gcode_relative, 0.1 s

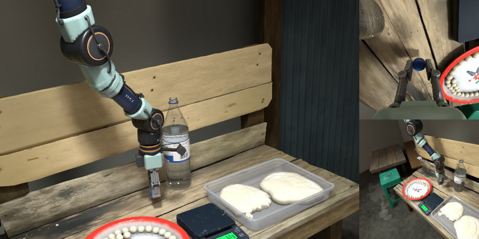R 268 64 67, 1 0 -100, -34 -94 0, 30. Camera -314 -988 742, 51 78 -35, 82 -56 -6

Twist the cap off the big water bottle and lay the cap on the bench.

G91 G1 X0.2 Y0.0 Z-6.9 A0.0 B0.0 C0.0 S0.3
